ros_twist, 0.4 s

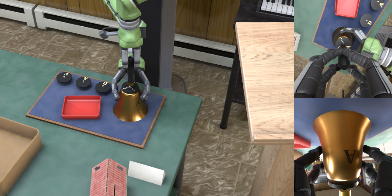R 596 -77 72, 81 -5 -58, 6 100 0, 80, tips 18 -48 146, 18 47 146, -18 40 147, -18 -41 146. L 598 -74 222, 0 0 -100, -100 -10 0, 0, tips 19 5 146, 18 -5 146, -18 -5 146, -18 5 146. Base. Camera 1614 -53 1065, -71 2 -70, 2 100 1

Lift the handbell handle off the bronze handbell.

right_twist: {linear: {x: 0.000, y: 0.000, z: 0.000}, angular: {x: 0.00, y: 0.00, z: 0.00}}
right_gripper: {position: 0.085}
right_thumb: {thumb_x: 0.000, thumb_y: -0.037, thumb_z: 0.001}
right_index: {index_x: 0.000, index_y: 0.055, index_z: 0.004}
right_middle: {middle_x: 0.000, middle_y: 0.050, middle_z: 0.007}
right_ring: {ring_x: 0.000, ring_y: -0.053, ring_z: 0.009}
left_twist: {linear: {x: 0.111, y: 0.139, z: 0.009}, angular: {x: 0.00, y: 0.00, z: 0.00}}
left_gripper: {position: 0.000}
left_thumb: {thumb_x: 0.000, thumb_y: 0.000, thumb_z: 0.000}
left_index: {index_x: 0.000, index_y: 0.000, index_z: 0.000}
left_middle: {middle_x: 0.000, middle_y: 0.000, middle_z: 0.000}
left_ring: {ring_x: 0.000, ring_y: 0.000, ring_z: 0.000}
cmd_vel: {linear: {x: 0.000, y: 0.000}, angular: {z: 0.000}}
